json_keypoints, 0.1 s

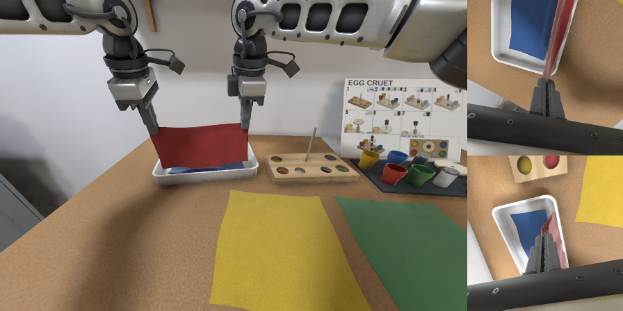R 512 -87 185, 21 0 -98, -98 0 -21, 2. L 511 141 184, 21 0 -98, -98 -1 -21, 2. Base. Head -7 31. Camera 129 -11 325, 85 -10 -52, -12 -99 0
{"right": {"points": [486.6, -86.8, 302.6, 522.4, -86.9, 187.5, 501.0, -86.9, 183.0]}, "left": {"points": [486.5, 140.4, 301.3, 500.3, 140.7, 181.6, 521.8, 140.8, 186.2]}, "base": [0.0, 0.0, 0.000], "head": [-0.121, 0.550]}

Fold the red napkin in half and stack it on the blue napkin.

{"right": {"points": [511.6, -90.2, 299.7, 553.5, -89.9, 186.8, 534.2, -90.0, 181.4]}, "left": {"points": [510.4, 137.1, 298.4, 532.6, 137.7, 180.1, 551.9, 138.0, 185.4]}, "base": [-0.1, 0.0, 0.000]}
